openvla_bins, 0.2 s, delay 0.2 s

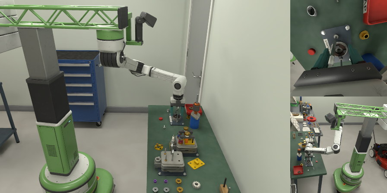R 220 121 1491, -1 90 44, 100 2 -2, 60. Base. Camera 807, 0 -90 -44

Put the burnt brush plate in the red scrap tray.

128 128 128 128 128 128 137 128 128 128
